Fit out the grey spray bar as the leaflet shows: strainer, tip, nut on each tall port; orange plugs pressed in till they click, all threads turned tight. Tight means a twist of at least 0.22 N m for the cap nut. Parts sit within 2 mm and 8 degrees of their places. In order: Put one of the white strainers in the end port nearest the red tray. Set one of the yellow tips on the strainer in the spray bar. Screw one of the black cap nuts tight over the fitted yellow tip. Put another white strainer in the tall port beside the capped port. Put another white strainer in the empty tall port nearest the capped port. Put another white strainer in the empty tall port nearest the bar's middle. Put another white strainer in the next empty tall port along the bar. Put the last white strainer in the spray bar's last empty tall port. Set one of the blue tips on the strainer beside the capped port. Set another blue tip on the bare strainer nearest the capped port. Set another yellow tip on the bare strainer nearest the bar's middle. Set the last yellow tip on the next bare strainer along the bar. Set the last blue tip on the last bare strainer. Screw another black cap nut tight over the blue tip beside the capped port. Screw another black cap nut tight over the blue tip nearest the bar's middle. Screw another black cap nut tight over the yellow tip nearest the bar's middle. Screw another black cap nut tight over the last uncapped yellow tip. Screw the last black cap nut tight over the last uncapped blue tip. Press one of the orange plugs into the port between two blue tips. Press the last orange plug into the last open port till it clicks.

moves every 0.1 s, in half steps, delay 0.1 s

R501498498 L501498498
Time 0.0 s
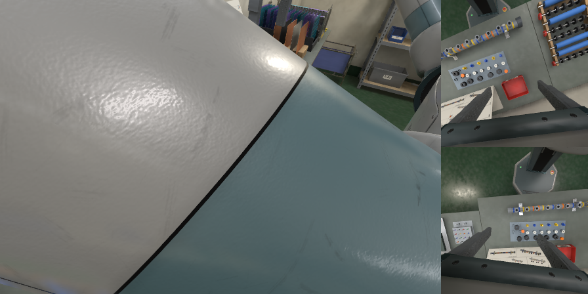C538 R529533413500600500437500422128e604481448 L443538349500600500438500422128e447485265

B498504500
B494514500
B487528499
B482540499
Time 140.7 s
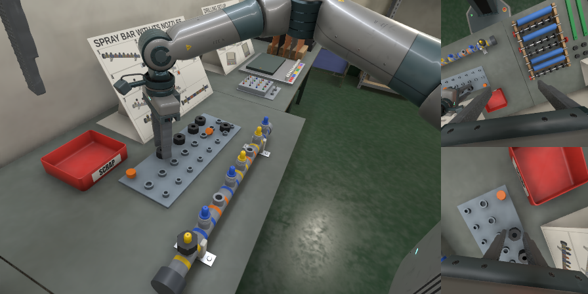C538 R468609380500600500449500586047e547518402 L432538306500600500437500422128e435485222

hold
hold
R502498501500500500460
R503498500500500500460
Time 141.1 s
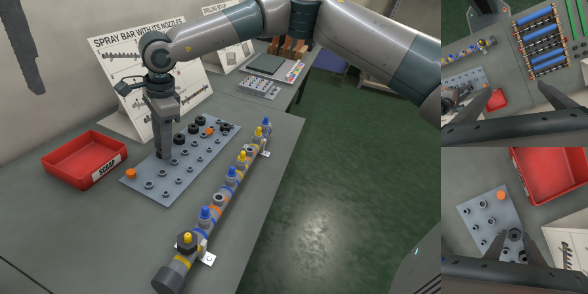C538 R468610380500600500449500586047e547518401 L432538306500600500437500422128e435485222

R503498500500500500467
hold
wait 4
R501486498500484500500
R501472498500468500500
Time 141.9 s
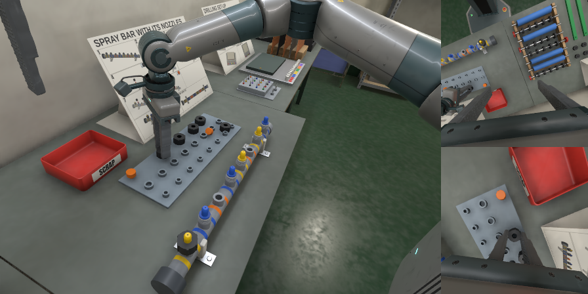C538 R468610380500600500449500586034e547518401 L432538306500600500437500422128e435485222

R501450498500456500500
R505434496500452500500
R512416481500452500500
R521408463500450500500
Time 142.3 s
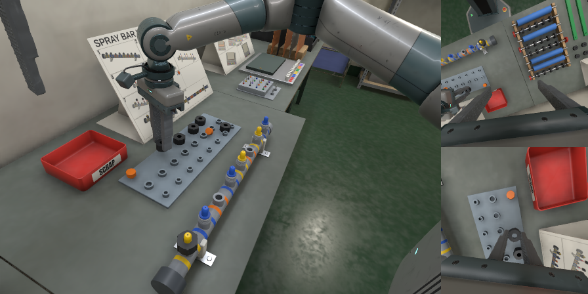C538 R468602380500600500430500571034e548515402 L432538306500600500437500422128e435485222

R532402441500450500500
R541404423500450500500
R548410411500450500500e513444490
R552416402498450499500e508446486
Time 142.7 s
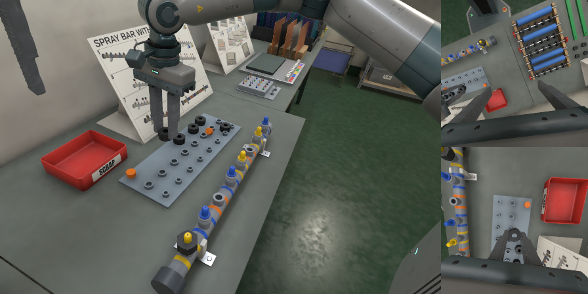C538 R473587370499600500413499549034e552507401 L432538306500600500437500422128e435485222

R554422396498450499500
R555428391498450499500
R558436388500450497500
R560444385500450497500
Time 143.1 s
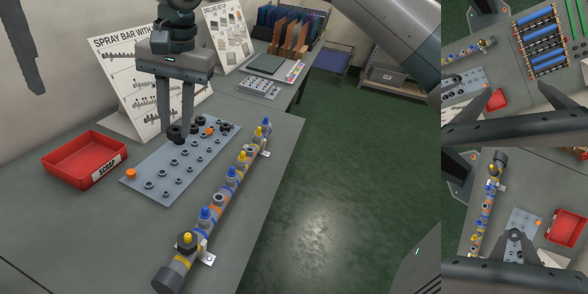C538 R482574353499600500402499522034e553498399 L432538306500600500437500422128e435485222

R563456382498450499500e483466472
R564470380498450499500e477472470
R559492386498450499500e470484470
R554512396498450499500e462500471
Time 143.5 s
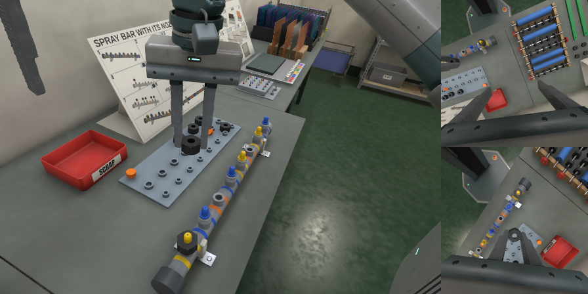C538 R491567334499600500400499493034e552491395 L432538306500600500437500422128e435485223

R544532416498450499500e459516478
R533542437498450499500e463526486
R523542460498450499500
R515536477498446499500
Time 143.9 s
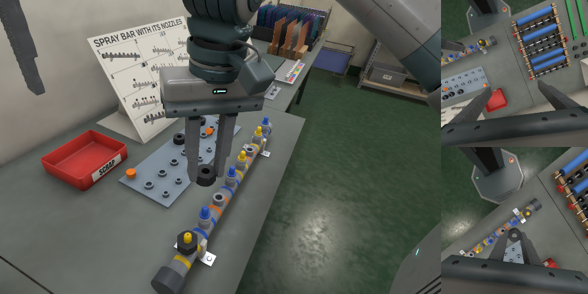C538 R498572321500600500406500465034e545492391 L432538306500600500437500422128e435485223

R508522489500430500500
R505512496500412500500
R503502500500398500500e492538511
R502500501500392500500
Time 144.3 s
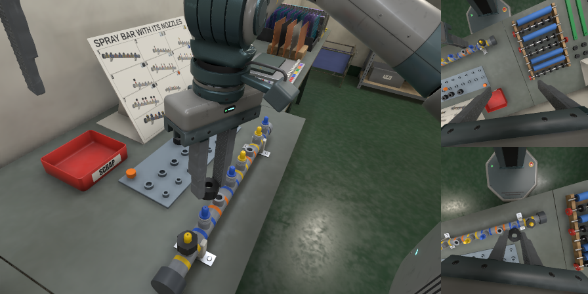C538 R499576319500600500429500430034e542498391 L432538306500600500437500422128e435485223

R502498501500390500500
R503500500500388500500e493534510
R503498500500388500500
R503498500500388500500
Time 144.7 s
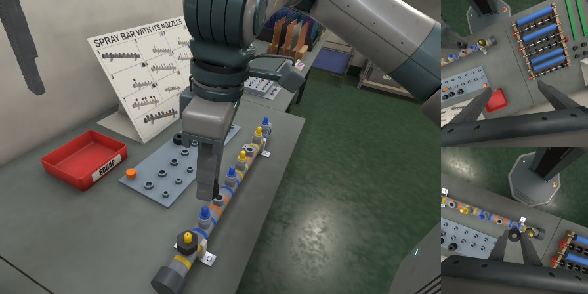C538 R499576319500600500484500401034e541504392 L432538306500600500437500422128e435485223

R503498500500390500500
R503500500500398500500e494530505
R503498500502428501500
hold
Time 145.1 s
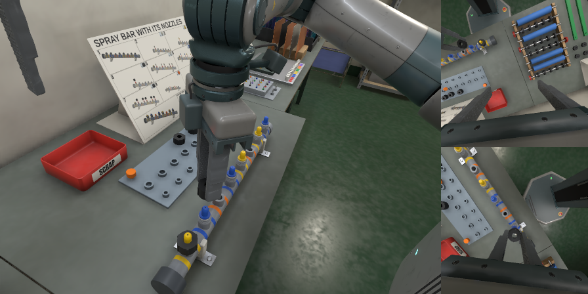C538 R499576319501600500543500410034e539509393 L432538306500600500437500422128e435485223

R503498500
R502498501500496500500
hold
hold
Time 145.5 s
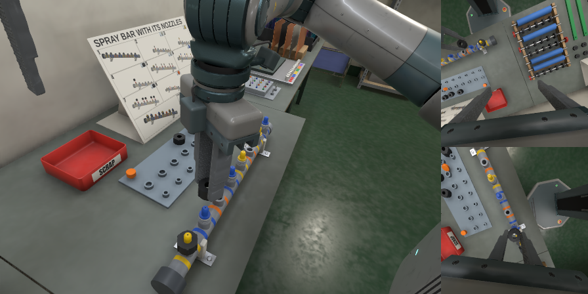C538 R499576319500600500552500415034e539509393 L432538306500600500437500422128e435485223

hold
R501514498499500502500
R501530498
R503544500
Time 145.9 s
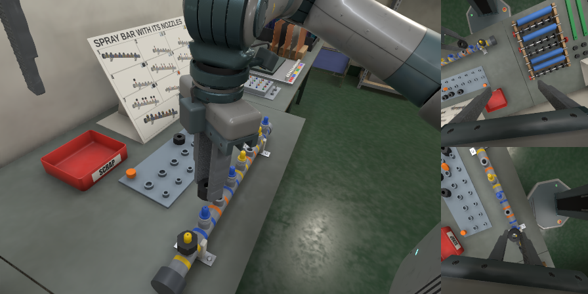C538 R499577319500600500553500415034e539510393 L432538306500600500437500422128e435485223

R503546500
R503542500
R503536500
R503530500
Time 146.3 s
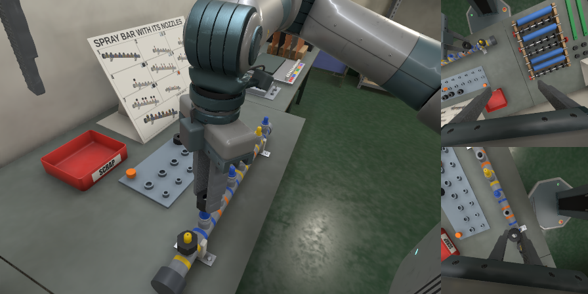C538 R499585319500600500553500415034e538515394 L432538306500600500437500422128e435485223

R503528500
R503526500
R503524500
R503520500
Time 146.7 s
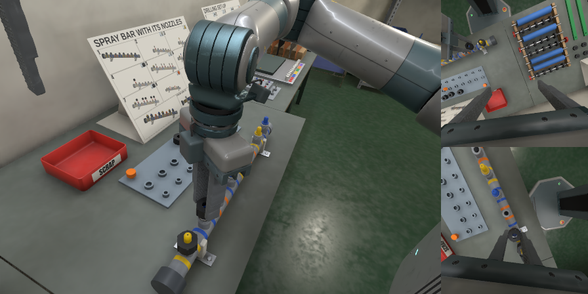C538 R499590319500600500553500415034e537519394 L432538306500600500437500422128e435485223

R503516500
R503512500
R503510500e500502500
hold
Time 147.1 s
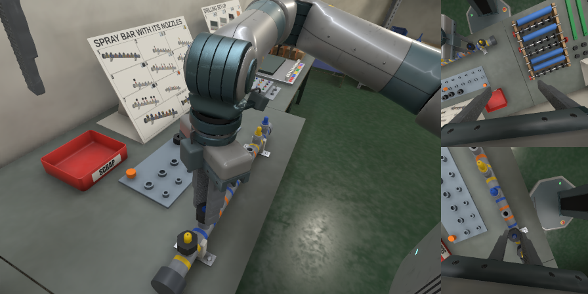C538 R499592319500600500553500415034e537521394 L432538306500600500437500422128e435485223

R503504500
hold
hold
R503504500500546500500
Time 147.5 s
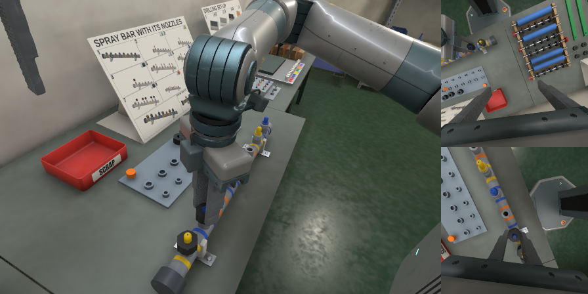C538 R499593319500600500553500415034e537520394 L432538306500600500437500422128e435485223

R503504500500592500500
R503504500500628500500
R503502500500640500500e501486498
R503502500500644500500
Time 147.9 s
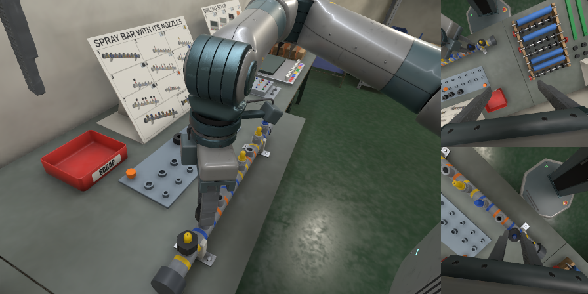C538 R499593319500600500507500400034e537520394 L432538306500600500437500422128e435485223

R503502500500646500500
R503502500500648500500e501480496
R503502500500648500500
R503502500500648500500
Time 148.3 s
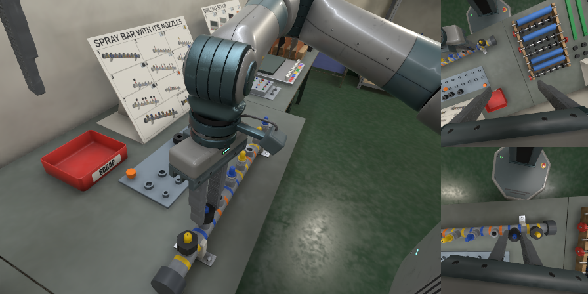C538 R499593319500600500431500427033e537516394 L432538306500600500437500422128e435485223

R503502500500646500500e502482497
R503502500500646500500
R503502500500646500500
R503502500500646500500e502478497
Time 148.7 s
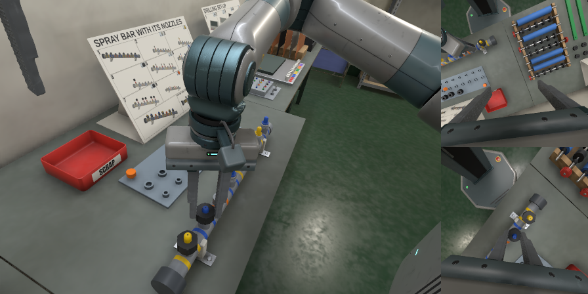C538 R499593319500600500400500502033e538512393 L432538306500600500437500422128e435485223

R503502500500648500500
R503502500500648500500 L503498500
R503502500500648500500e504476495
R503500500500646500500
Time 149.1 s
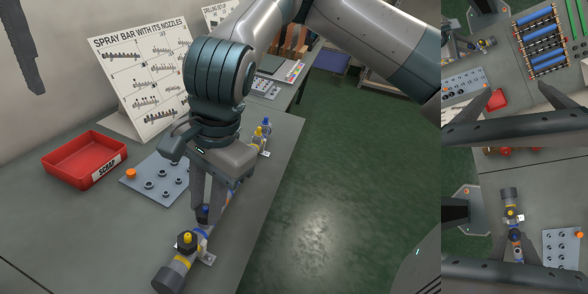C538 R499593319500600500434500575033e538509392 L432538306500600500437500422128e435485223

R503500500500646500500
R503500500500646500500
R503500500500646500500e501472488
R503500500500646500500
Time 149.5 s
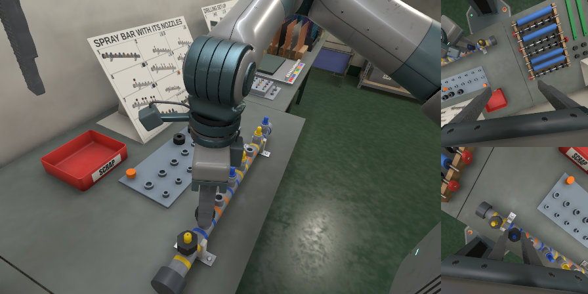C538 R499593319500600500511500599033e538504391 L432538306500600500437500422128e435485223

R503500500500646500500
R503500500500646500500
R503500500500642500500e501470486
R503500500500624500500
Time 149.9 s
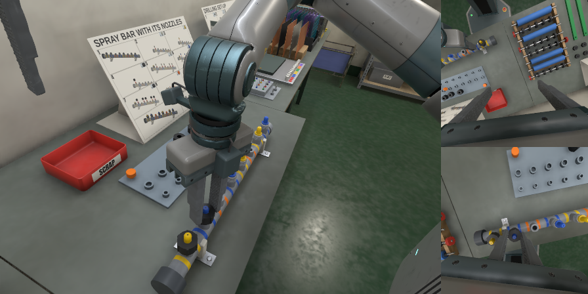C538 R499593319500600500586500550034e539498388 L432538306500600500437500422128e435485223

R503500500500598500500
R503500500500566500500
R503500500500540500512
R503500500500520500500
